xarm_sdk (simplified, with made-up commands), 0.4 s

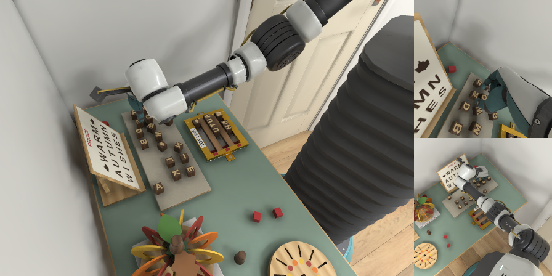R 442 -555 64, 0 1 -100, -37 -93 -1, 14, tips 16 26 124, 15 68 125, 7 43 74, -10 40 66, -21 39 60. Base. Camera 707 -90 597, -50 -38 -78, -68 73 8
arm.set_servo_cartesian([441.6, -554.7, 63.7, -179.7, 0.1, -21.8])
arm.set_gripper_position(127)
arm.move_thumb(15.5, 26.2, 124.5)
arm.move_index(14.9, 67.8, 125.3)
arm.move_middle(6.7, 43.2, 74.3)
arm.move_ring(-9.9, 40.3, 65.7)
arm.move_little(-21.2, 38.6, 59.7)
base.move(0.0, 0.0, 0.0)

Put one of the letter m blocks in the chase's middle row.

arm.set_servo_cartesian([442.3, -555.6, 60.7, -179.9, 0.0, -22.3])
arm.set_gripper_position(125)
arm.move_thumb(15.8, 26.8, 124.5)
arm.move_index(15.2, 67.5, 125.3)
arm.move_middle(6.6, 43.3, 74.6)
arm.move_ring(-9.9, 40.2, 65.7)
arm.move_little(-20.9, 38.7, 59.8)
base.move(0.1, 0.1, 0.0)
